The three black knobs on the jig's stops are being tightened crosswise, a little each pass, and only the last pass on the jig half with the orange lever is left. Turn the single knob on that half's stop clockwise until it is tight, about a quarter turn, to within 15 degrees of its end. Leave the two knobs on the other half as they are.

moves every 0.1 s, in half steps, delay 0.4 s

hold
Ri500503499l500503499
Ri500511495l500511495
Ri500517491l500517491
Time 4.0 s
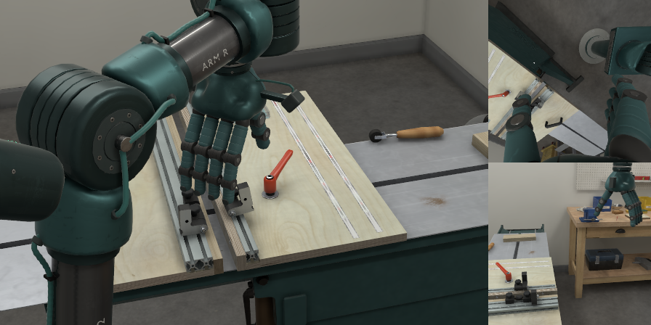C531 R490647497500600500448500415126t500424645i535574647m512574647r488574647l465574647

Ri500521487l500521487
Ri500516489l500516489
Ri500511492l500511492
Ri500507495l500507495
hold
Ri500502498l500502498
R499504518500512500500t500504500m500496500r500496500
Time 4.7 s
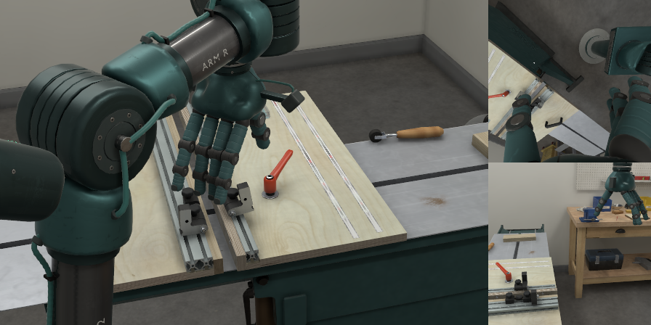C531 R490647497500600500448500415126t500424644i535595635m512574647r488574647l465595635

R497510548500530500500t500507500m500493500r500493500
R495518580500552500500t500510500m500490500r500490500
R492524606500570500500t500510500m500490500r500490500
R493528623500580500500t500509499m500490499r500490499
R493530625500582498500t500508499m500490499r500490499
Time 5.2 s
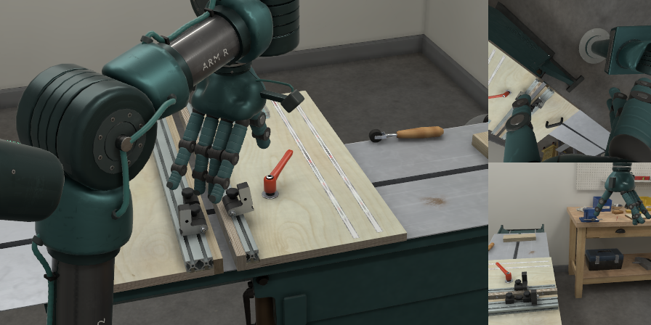C531 R490648498500600500445500416126t500425645i535600631m512573647r488573647l465600631

R493532625502582498500t500507500m500490500r500490500
R492534627502582500500t500507499m500489500r500489500
R493536623502582500500t500507499m500489500r500489500
R493540623502584500500t500508499m500488500r500488500
R493546623502584498500t500509500m500488500r500488500
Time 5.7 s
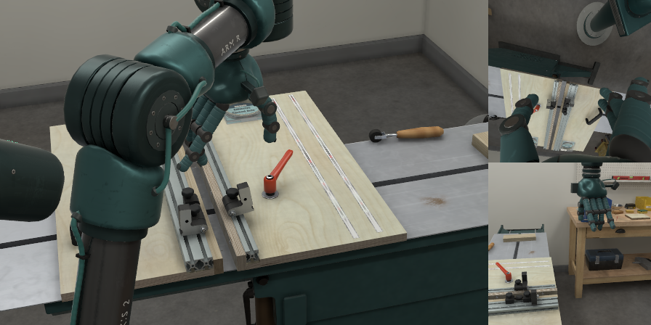C531 R489654523500600499408500460100t500438645i535598633m512556646r488556646l465598633

R493550621502582498500t500510500m500488500r500488500
R494556617502582498500t500510500m500488500r500488500
R495564613502584498500t500511500m500490500r500490500
R496570599502578500500t500511500m500495500r500495500
R497570581502570500500t500510500m500496500r500496500
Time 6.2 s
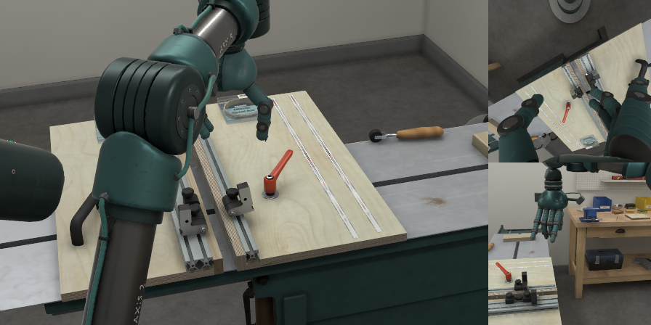C531 R487664554500600499405500531075t500447644i535598633m512540647r488540647l465598633

R498568567502562500500t500511500m500498500r500498500
R501564551500552498500t500512500
R502560535500546498500t500503499m500497499r500497499
R499556524502542498500t500511498i500502498m500490498r500490498l500502498
R499556516502538498500t500502500i500505496m500501500r500501500l500505496
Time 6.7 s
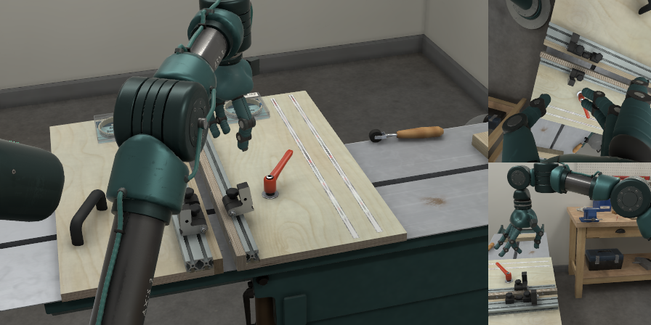C531 R485681579499600499446500584050t500459645i535598633m512528647r488528647l465598633

R500554510500534498500t500502500m500502501r500502501
R499538504500524500500t500502500i500504496m500505501r500505501l500504496
R500520502500512500500t500502500i500503497l500503497
Ri500503497l500503497
R498500500
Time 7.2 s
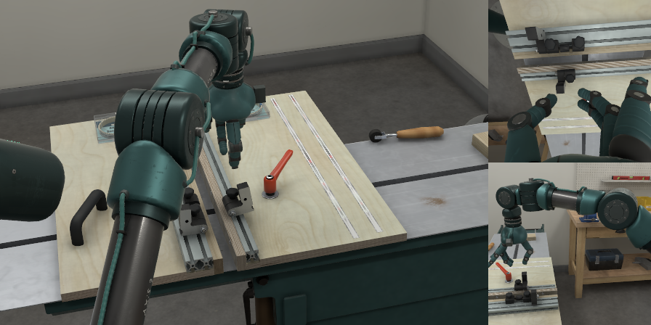C531 R485697588500600500484500599033t500470644i535597634m512521645r488521645l465597634

hold
hold
R500502500i500504496l500504496
R497518495500498500500
R496534491500496500500
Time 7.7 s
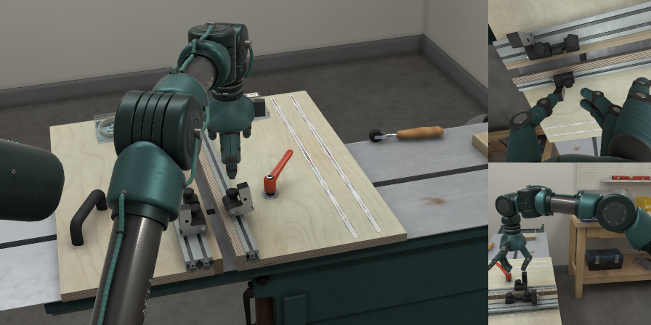C531 R484702588500600500495500600037t500471644i535600632m512526647r488526647l465600632

R496546491500496500500
R499548496
R500546498
R500540500
R500530500
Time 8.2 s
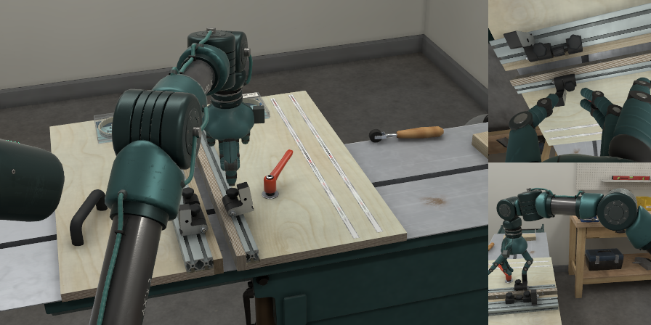C531 R484706587500600500493500600036t500471644i535600631m512526647r488526647l465600631

R500520500
R500510500
hold
hold
hold
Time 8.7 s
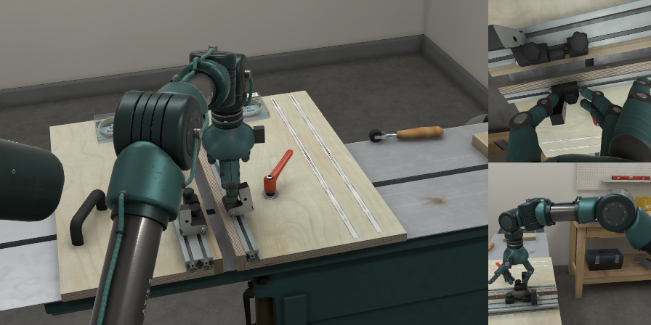C531 R484716587500600500493500600036t500471644i535600631m512526647r488526647l465600631

Rt500503500i500503498m500497500r500497500l500503498
Rt500506500m500493500r500493500
Rt500509500m500490500r500490500
Rt500511500m500489500r500489500
Rt500511500m500495500r500495500
Rt500504500m500495500r500501500
Rt500503499m500497499r500495498
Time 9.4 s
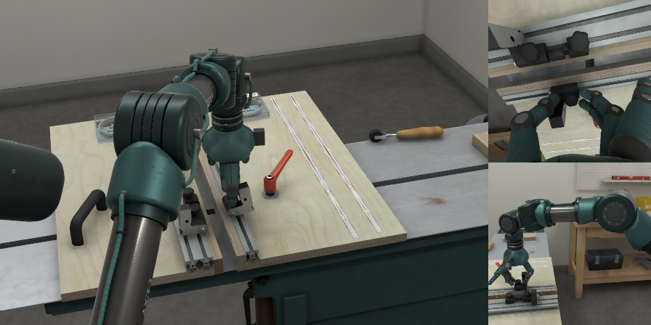C531 R484717587500600500493500600030t500474644i535602630m512522647r488522647l465602630

Rt500513494i500495504m500488495r500485494l500495504
Rt500519491i500494505m500484493r500480492l500494505
Ri500494505m500486494r500482493l500494505
Rt500519492i500494505r500482493l500494505
Ri500494505l500494505
Ri500493505l500493505
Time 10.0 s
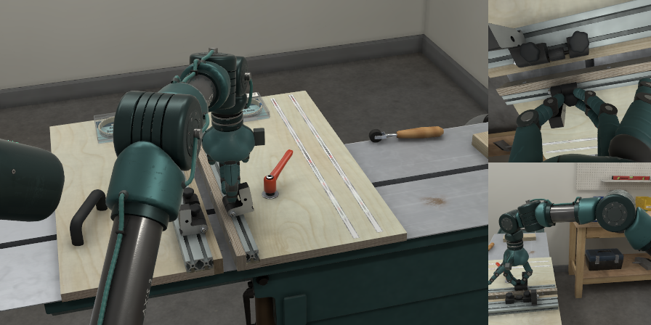C531 R484717587500600500493500600014t500482644i535602630m512513646r488516646l465602630

Ri500493504l500493504
Ri500494504l500494504
Ri500494504l500494504
R500500500500510500500i500493504l500494504
R500500500500524500500i500497502l500497502
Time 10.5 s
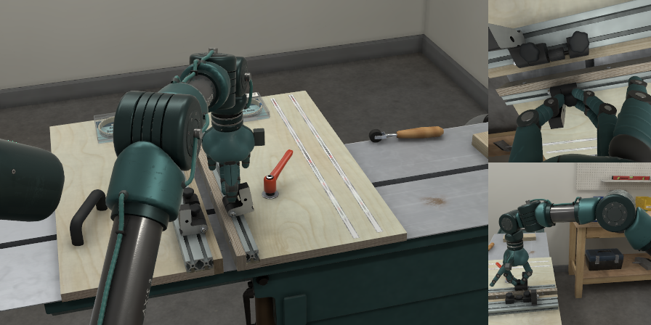C531 R484717587500600500493500600012t500483644i535592638m512511645r488515646l465592638

R500500500500538500500
R500500500500550500500i500499500l500501499
R500500500500556500500i500501499l500501499
R500500500500558500500i500500499
R500500500500560500500i500498501l500498501
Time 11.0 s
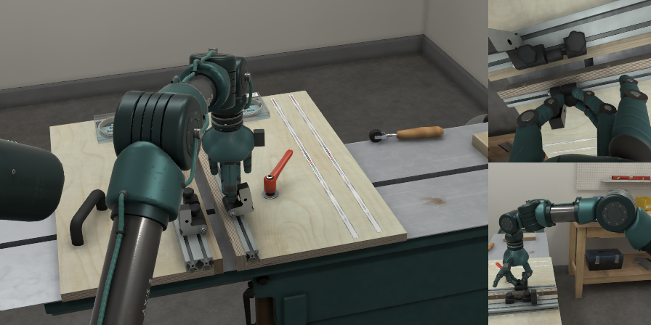C531 R484717587500600500500500600012t500483644i535583643m512511645r488515646l465583643

R500500500500560500500
R500500500500560500500i500496502
R500500500500558500500t500520491m500486495r500480492l500498501
R500500500500552500500t500522489m500484493r500477490
R500500498500542500500t500525487i500498500m500483492r500475489
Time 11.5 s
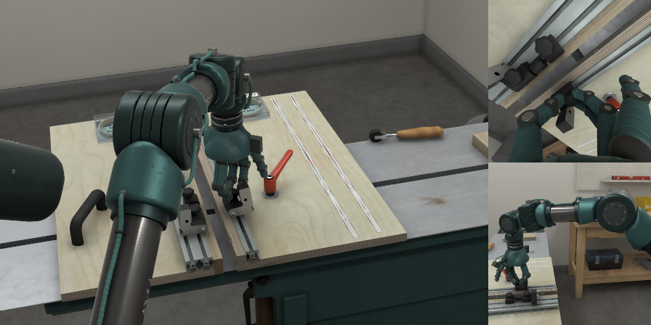C531 R484717587500600500546500589012t500483644i535583643m512511645r488515646l465584643

R500500498500526502500t500526486m500482492r500474488l500499500
Ri500499500m500483492
Rr500473487l500499500
R500500498498500500500l500497501
hold
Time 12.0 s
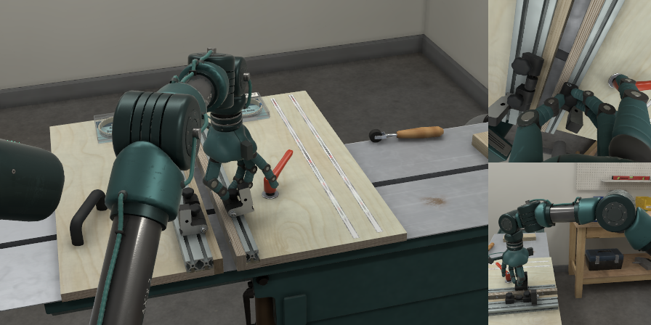C531 R484717587500600501581499559011t500484643i535578645m512510645r488516647l465581644

hold
hold
Rt500488500i500512494m500507498r500511500l500513493
Rt500478502i500517490m500507499r500517504l500517490
Rt500476502i500517490m500507498r500517503l500516490
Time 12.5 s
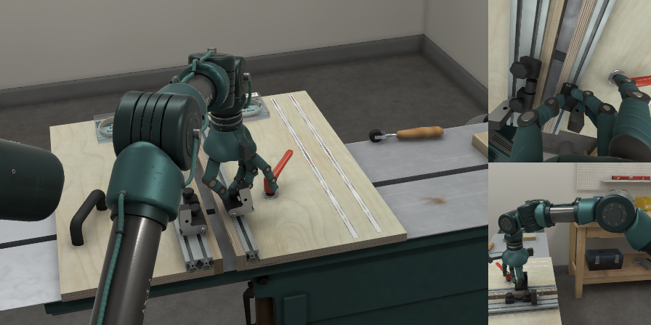C531 R484717588500600500583500555011t500484643i535577645m512510645r488516647l465578645

R500500498t500476501i500515489m500508498r500518502l500515489
Rt500481499i500511492m500511501r500518501l500511491
Rt500488499i500507494m500508503r500518500
Rt500494499r500518499
Rt500497500m500501502r500518498
Ri500504496r500518496
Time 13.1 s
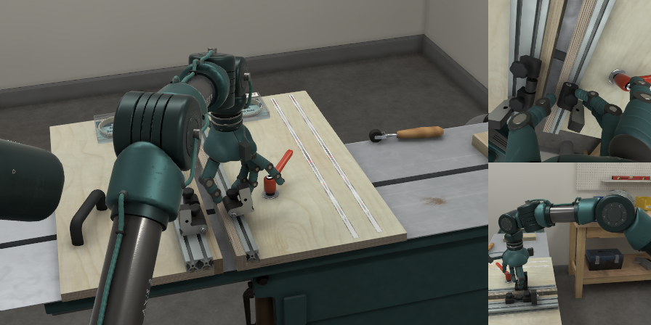C531 R484717587500600500583500555042t500465645i535596634m512517643r488533650l465596634

Rr500518495
Rm500499500r500518494
Rr500518493
Rr500517492
R502500500500488500500r500514493
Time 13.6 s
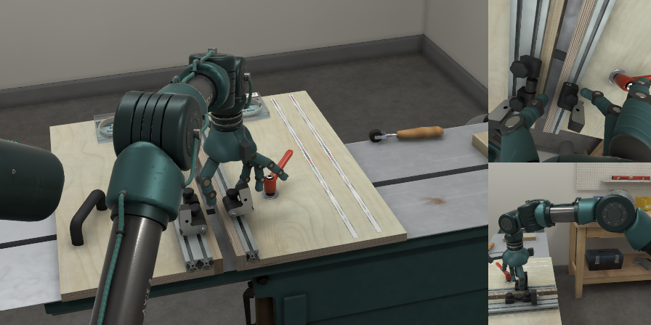C531 R484717587500600500583500555071t500454644i535600632m512525646r488561648l465603628

R508502501500464500500r500511494
R511502504500444500500r500508496
R511502506500436500500r500506496
R509502508500436500500r500506497
R506502509500438500500r500505497
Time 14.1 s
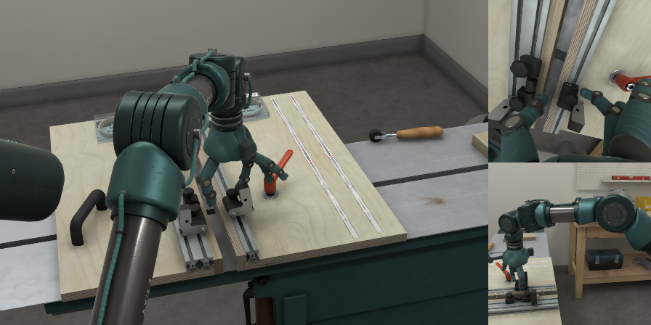C531 R484717587500600500582500558084t500454644i535602629m512525646r488587638l465603628

R504502509500450500500r500505497
R503502505500474500500r500505496
hold
hold
hold
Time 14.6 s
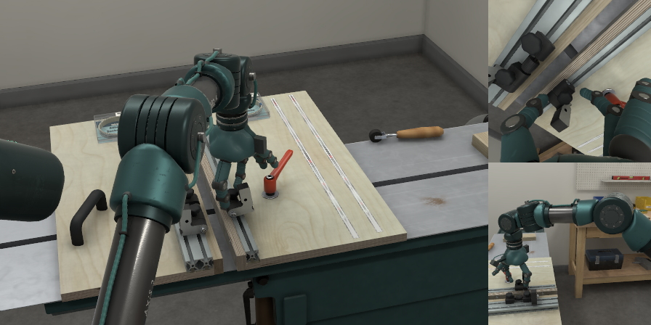C531 R486718589500600500542500591089t500454644i535602629m512525646r488598632l465603628

Rm500491501r500501499
Rm500484495
Rm500484495
Rt500501500m500484494
Rm500485492
Rt500501500m500485492
